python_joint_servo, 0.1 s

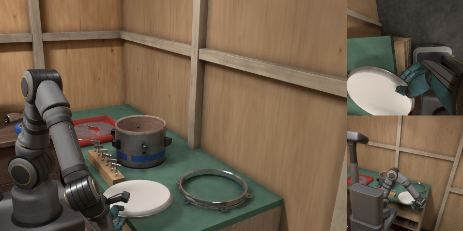R joints 47 10 -36 126 39 74 37, 235 -228 49, 75 61 -26, -20 -17 -96, 15, tips 12 23 104, 21 49 105, 5 50 104. Torso joints 418. Base. Camera -92 -998 618, 51 80 -32, 85 -53 2
arm.servo_j([0.819, 0.181, -0.625, 2.193, 0.678, 1.288, 0.637])
arm.gripper.move(0.015)
arm.move_thumb(0.012, 0.023, 0.104)
arm.move_index(0.021, 0.049, 0.105)
arm.move_middle(0.005, 0.050, 0.104)
torso.move(0.418)
base.move(0.000, 0.000, 0.000)

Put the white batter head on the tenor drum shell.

arm.servo_j([0.823, 0.178, -0.627, 2.186, 0.681, 1.309, 0.637])
arm.gripper.move(0.000)
arm.move_thumb(0.016, 0.050, 0.094)
arm.move_index(0.018, 0.036, 0.100)
arm.move_middle(0.005, 0.039, 0.099)
